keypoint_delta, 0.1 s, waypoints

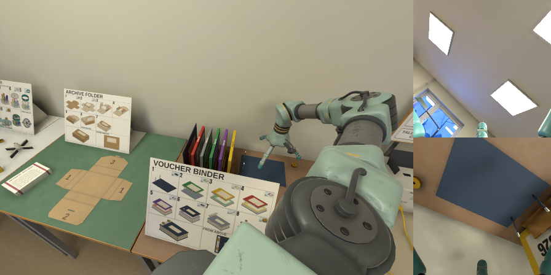R 302 614 592, 0 100 0, -97 0 25, 142, tips 0 -109 127, 95 55 129, -95 55 129. L -448 107 -76, 38 -85 -36, -19 -45 87, 142, tips 0 109 127, 95 -55 129, -95 -55 129. Base. Head -49 40. Camera 724, 0 65 76, 100 0 0

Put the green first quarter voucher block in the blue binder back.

R500501501500499501499499500t500499500i499500500m501500500 L533523595557563601517440561t500500500i500500500m500500500 B500500500 E503500
